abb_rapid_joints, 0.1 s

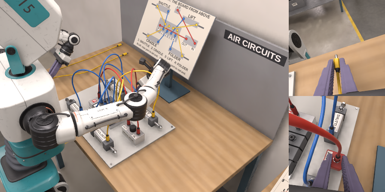R joints 84 11 -88 46 118 -74 -72, 579 24 78, -12 55 -83, 98 22 0, 23. L joints 102 68 -125 92 112 -108 14, 262 431 54, -71 -3 -71, 8 99 -12, 14. Torso joints 385. Base. Camera -70 -924 1000, 45 62 -64, 81 -59 0
T_ROB_R: MoveAbsJ [84.2,10.5,-87.9,46.5,117.7,-74.3,-72.4], vmax, fine, tool0;
T_ROB_R: g_MoveTo 23.5;
T_ROB_L: MoveAbsJ [102.2,67.8,-124.9,92.0,111.8,-107.8,13.7], vmax, fine, tool0;
T_ROB_L: g_MoveTo 14.5;
Set_torso [384.9];
Set_base [0.0,0.0,0.0];

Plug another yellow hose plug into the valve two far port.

T_ROB_R: MoveAbsJ [84.7,10.9,-87.6,46.5,117.8,-75.1,-72.4], vmax, fine, tool0;
T_ROB_R: g_MoveTo 29.5;
T_ROB_L: MoveAbsJ [104.5,67.9,-121.7,94.7,112.3,-107.5,9.7], vmax, fine, tool0;
T_ROB_L: g_MoveTo 0.4;
